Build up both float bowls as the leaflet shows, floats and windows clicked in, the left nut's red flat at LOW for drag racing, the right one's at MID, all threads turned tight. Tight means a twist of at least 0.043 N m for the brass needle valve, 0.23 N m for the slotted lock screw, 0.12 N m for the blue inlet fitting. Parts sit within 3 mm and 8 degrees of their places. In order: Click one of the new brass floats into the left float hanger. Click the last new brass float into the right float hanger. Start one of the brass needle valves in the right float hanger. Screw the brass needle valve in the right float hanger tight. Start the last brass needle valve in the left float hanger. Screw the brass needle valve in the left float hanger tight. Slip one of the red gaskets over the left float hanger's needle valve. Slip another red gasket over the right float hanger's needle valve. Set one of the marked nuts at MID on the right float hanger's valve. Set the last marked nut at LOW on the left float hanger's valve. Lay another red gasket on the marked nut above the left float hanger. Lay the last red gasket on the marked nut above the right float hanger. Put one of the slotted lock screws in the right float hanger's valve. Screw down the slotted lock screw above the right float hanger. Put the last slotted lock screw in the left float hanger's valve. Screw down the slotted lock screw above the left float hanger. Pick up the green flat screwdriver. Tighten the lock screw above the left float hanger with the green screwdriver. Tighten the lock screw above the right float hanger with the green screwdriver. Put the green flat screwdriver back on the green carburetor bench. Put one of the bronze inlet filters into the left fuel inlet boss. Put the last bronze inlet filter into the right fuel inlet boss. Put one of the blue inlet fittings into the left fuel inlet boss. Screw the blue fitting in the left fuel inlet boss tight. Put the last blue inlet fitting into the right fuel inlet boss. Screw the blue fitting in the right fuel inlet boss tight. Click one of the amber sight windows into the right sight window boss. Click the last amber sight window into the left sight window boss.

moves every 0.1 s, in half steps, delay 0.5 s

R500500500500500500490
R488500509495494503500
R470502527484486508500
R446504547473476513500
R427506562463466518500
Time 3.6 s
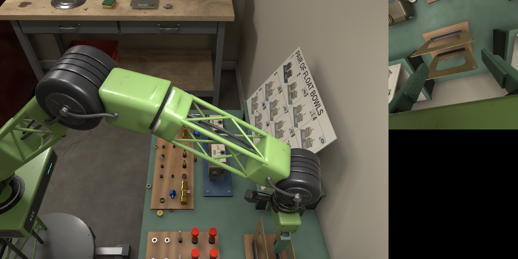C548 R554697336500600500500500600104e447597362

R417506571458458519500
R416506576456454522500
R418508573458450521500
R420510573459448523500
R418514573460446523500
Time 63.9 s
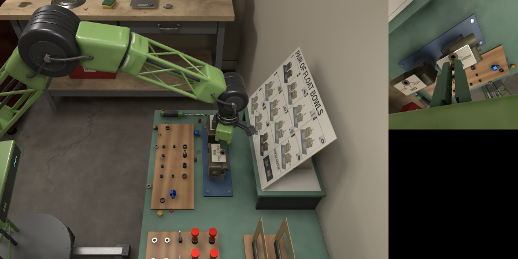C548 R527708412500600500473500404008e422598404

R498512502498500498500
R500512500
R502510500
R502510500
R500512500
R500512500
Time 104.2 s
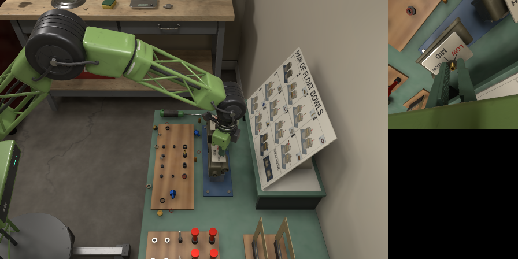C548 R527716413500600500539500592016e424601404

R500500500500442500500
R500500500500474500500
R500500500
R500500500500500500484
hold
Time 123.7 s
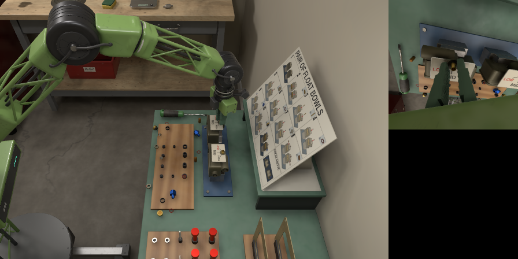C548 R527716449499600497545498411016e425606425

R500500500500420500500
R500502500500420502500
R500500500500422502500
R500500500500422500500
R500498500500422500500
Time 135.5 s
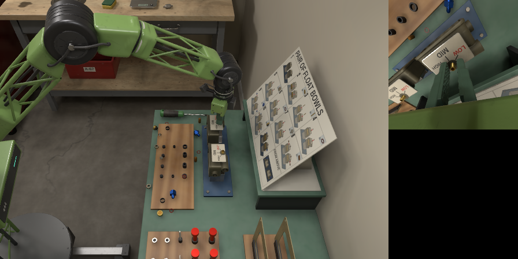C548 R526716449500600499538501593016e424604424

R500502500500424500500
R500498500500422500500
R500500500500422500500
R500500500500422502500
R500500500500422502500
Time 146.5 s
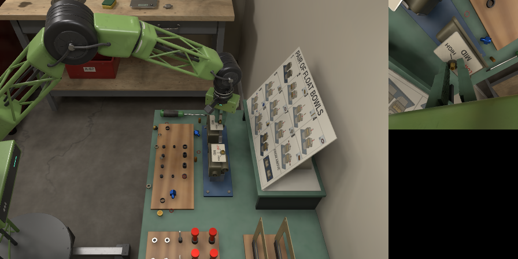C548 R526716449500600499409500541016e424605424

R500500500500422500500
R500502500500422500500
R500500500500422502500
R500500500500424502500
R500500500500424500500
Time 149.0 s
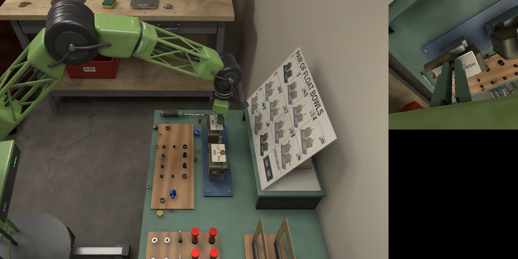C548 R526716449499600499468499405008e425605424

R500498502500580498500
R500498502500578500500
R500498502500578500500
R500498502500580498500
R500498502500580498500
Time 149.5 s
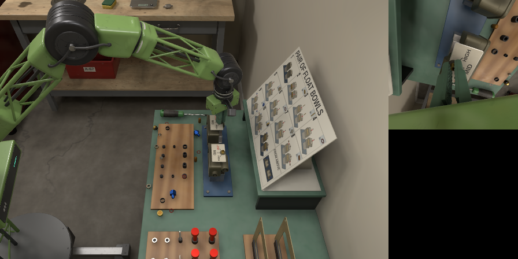C548 R526716449500600499412499452008e425605424

R500498502500580500500
R500498502500580500500
R500498502500578498500
R500498502500578498500
R500498502502580500500
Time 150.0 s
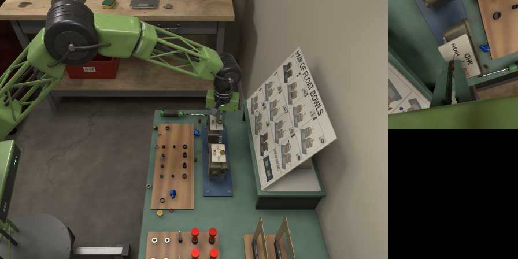C548 R527716449500600499403500526008e424605424

R500498502502580500500
R500498502500578498500
R500498502500578498500
R500498502500580500500
R500498502500578500500
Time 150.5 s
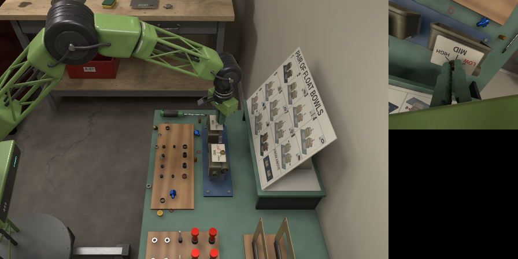C548 R526716449500600499447501585008e425605424

R500498502500578498500
R500498502500578498500
R500498502500578500500
R500498502500578500500
R500498502500578498500
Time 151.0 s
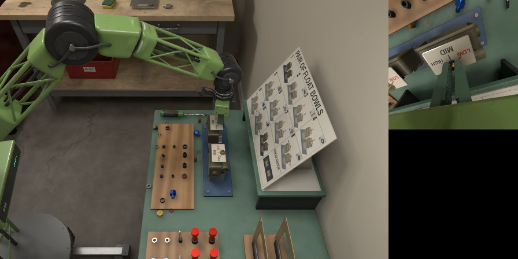C548 R526716449499600499521501598008e425605424

R500498502500578498500
R500498502500580500500
R500498502500580500500
R500498502500578498500
R500498502500578498500
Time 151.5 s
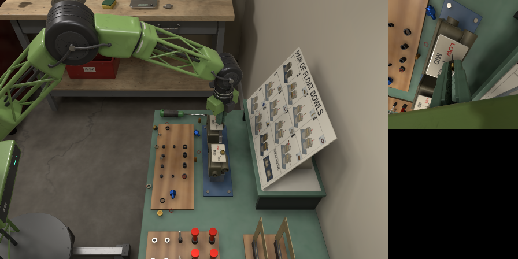C548 R526716449500600499582501557008e425605424

R500498502500560500500
R500498502500528500500
hold
hold
R500498502500532500500
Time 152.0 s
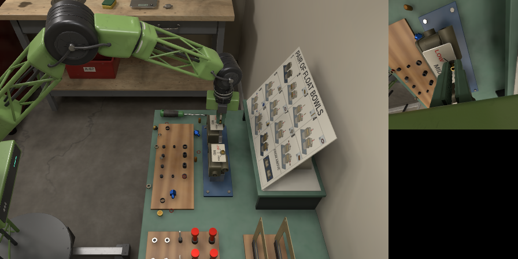C548 R527716449500600499599500485008e425605424

R500498502500566500500
R500498502500578498500
R500498502500578498500
R500498502500576500500
R500498502500552500500
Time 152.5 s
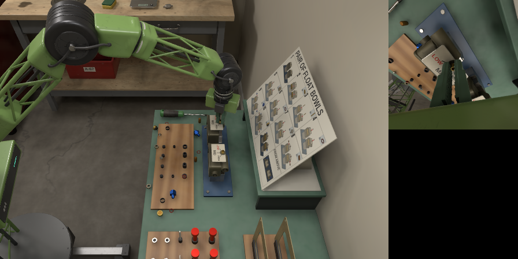C548 R526716449500600499593500462008e425605424

hold
hold
R500498502500500500510
R500498502500500500508
hold
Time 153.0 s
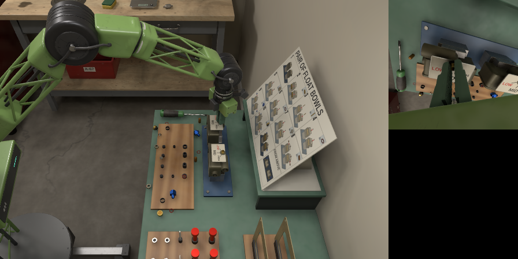C548 R526716449499600499546500411008e425605424

hold
R500500498500498500500
R500500500500474500500
R500500500500442500500
R500502500500424500500
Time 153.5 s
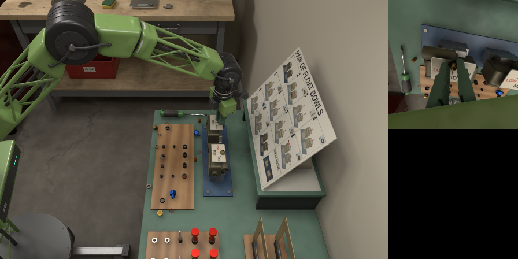C548 R526716449499600499542499409016e425605424

R500500500502420500500
R500500500502420500500
R500500498500422500500
R500500500500422500500
R500500500500422502500
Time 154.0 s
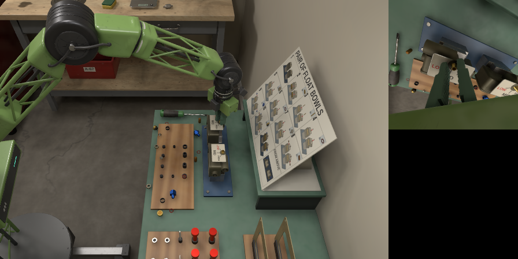C548 R526716449500600499567499426016e425605424

R498500500500422502500
R500500500500422500500
R500498500500424500500
R500500500500424500500
R500502500500422500500
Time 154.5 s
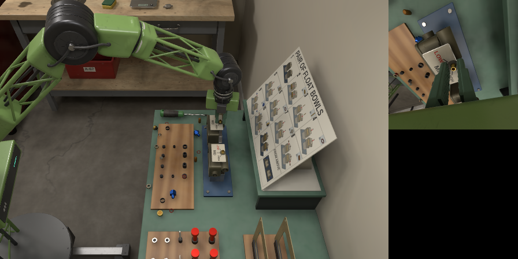C548 R526716449500600500600500493016e424605424

R500500500500420500500
R500500500500420500500
R500500500500422502500
R500500500500422502500
R500500500500422500500
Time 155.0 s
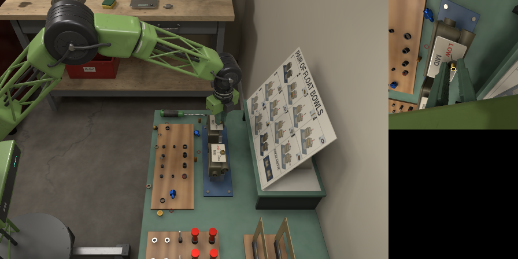C548 R526716449500600499577500563016e424605424

R500500500500422500500
R500500500500422500500
R500502500500422500500
R500498500500420500500
R500500500500442500500
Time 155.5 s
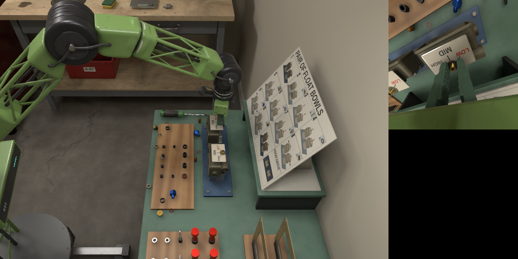C548 R526716449500600499512501599016e425605424

R500500500500476500500
hold
R500500500500500500484
hold
hold
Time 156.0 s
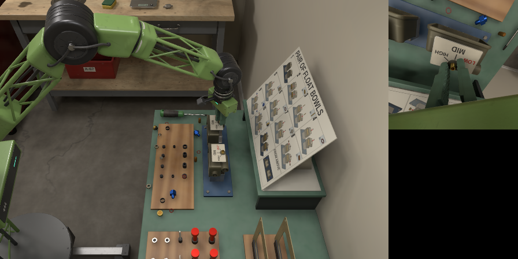C548 R526716449500600499441501581016e424605424

hold
hold
R500500500500520500500
R500500502500552500500
R500500502500572500500
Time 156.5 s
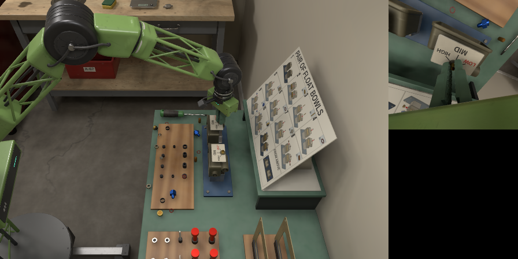C548 R527716449500600500437500578008e424605424

R500500502500578500500
R500500502500578500500
R500500502500578500500
R500500502500578500500
R500500502500578500500
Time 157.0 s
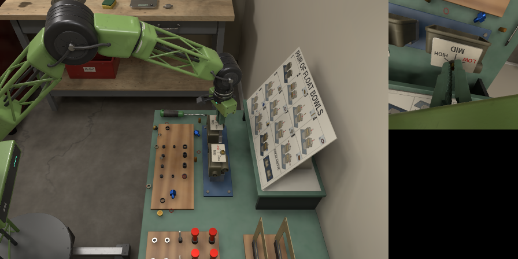C548 R527716449500600499459501591008e424605424

R500500502500580498500
R500500502500580498500
R500500502500578500500
R498500502500578500500
R500500502500578500500
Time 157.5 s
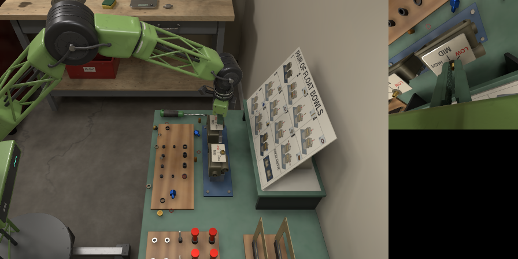C548 R527716449500600499533501594008e425605424

R500500502500578500500
R500500500500578498500
R500500500500578498500
R500500500500578500500
R498500500500578500500
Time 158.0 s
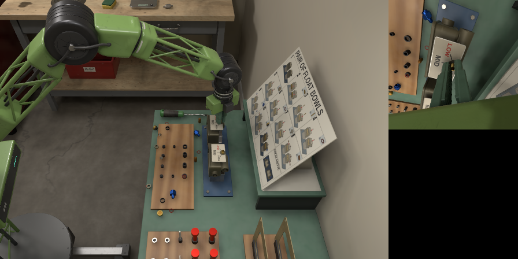C548 R526716449500600499589501546008e424605424

R498500498500578500500
R498500500500578500500
R498500500500578500500
R498500500500578500500
R498500500500570500500
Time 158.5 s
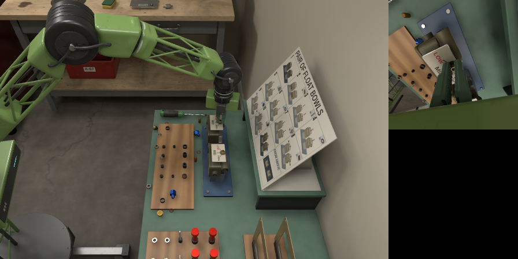C548 R527716449500600499596500473008e425605424

R500500502500542500500
R500500502500514500510
R500500502500502500508
hold
R500500500
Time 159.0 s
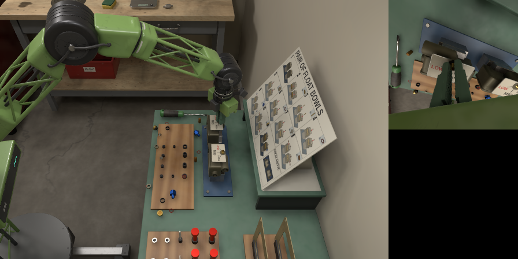C548 R526716449500600500553500415008e425605424

hold
hold
hold
hold
hold
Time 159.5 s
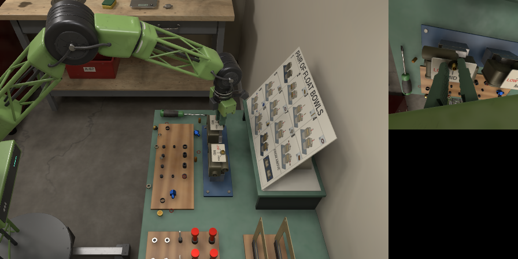C548 R526716449500600499542500409018e425605424

R496476496506504498500
R491458491516510493504
R479464479531524486500
R472486474543538479500
R470492468543544475500
R470492468535548476500
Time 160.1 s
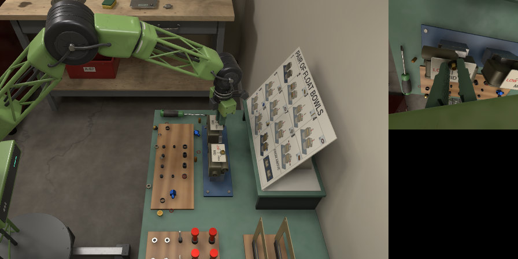C548 R526716449500600499542500409016e425605424

R472498468527550478500
R474502470519548479500
R476506469513548479500
R480506475507540486500
R485506481501528492500
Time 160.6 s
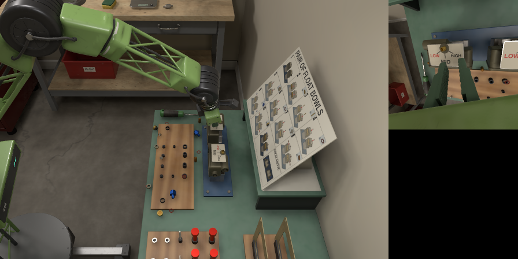C548 R520709442522594528515525404020e412589411

R491508487498520494500
R491508489498520494500
R491506489498520494500
R491508489498520494500
R491508489500520494500
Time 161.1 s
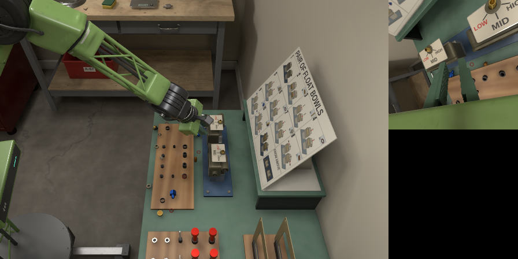C548 R514710434549583525480539410020e399579407

R491508491500518496500
R493506490498514496500
R493508490496512498500
R493508490494512500500
R494508492494514500500
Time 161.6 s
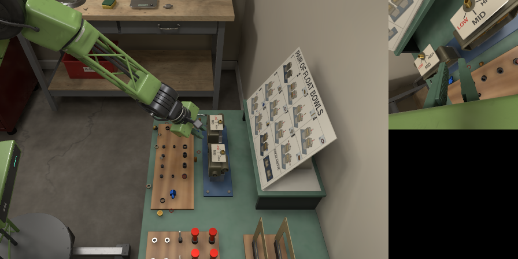C548 R511712431558581513465539415020e396577409

R494508492494514500500
R494508492496512500500
R496506492498512498500
R496506492496514498500
R494508492496514498500
